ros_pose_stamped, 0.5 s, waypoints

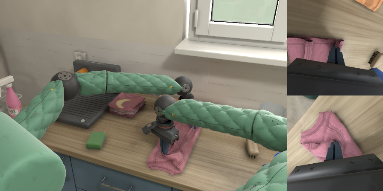R 692 -86 32, 0 1 -100, 40 92 1, 3. L 920 -149 26, 0 -31 -95, 0 -95 31, 3. Camera -114 -372 744, 80 37 -47, 41 -91 -2
right_pose: {position: {x: 0.6923, y: -0.0858, z: 0.0315}, orientation: {x: -0.206, y: -0.979, z: -0.003, w: 0.001}}
right_gripper: {position: 0.0026}
left_pose: {position: {x: 0.9196, y: -0.1487, z: 0.0258}, orientation: {x: 0.988, y: -0.001, z: 0.000, w: 0.156}}
left_gripper: {position: 0.0030}

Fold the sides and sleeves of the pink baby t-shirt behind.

right_pose: {position: {x: 0.6930, y: -0.0852, z: 0.0306}, orientation: {x: -0.206, y: -0.979, z: 0.000, w: -0.003}}
right_gripper: {position: 0.0084}
left_pose: {position: {x: 0.9202, y: -0.1494, z: 0.0258}, orientation: {x: 0.988, y: -0.001, z: 0.000, w: 0.156}}
left_gripper: {position: 0.0110}
